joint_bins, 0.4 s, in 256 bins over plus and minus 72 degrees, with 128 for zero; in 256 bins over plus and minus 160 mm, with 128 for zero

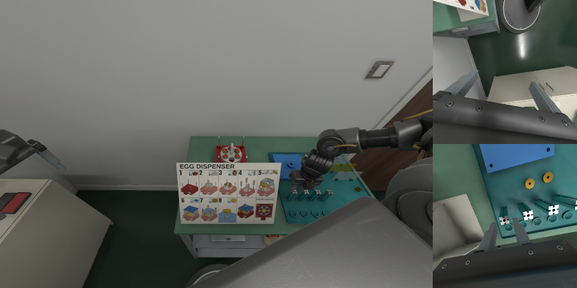R joints 85 79 -125 117 -54 -18 -35, 303 -497 116, 0 0 -100, -38 -92 0, 34. L joints 138 39 -122 124 -70 31 -145, 429 280 461, 0 0 -100, -71 71 0, 110. Torso joints 920. Base. Camera 124 -30 776, 63 -26 -73, -38 -93 0

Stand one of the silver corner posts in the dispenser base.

124 125 127 125 133 127 127 79 128 128 128 128 128 128 128 255 128 128 128 128
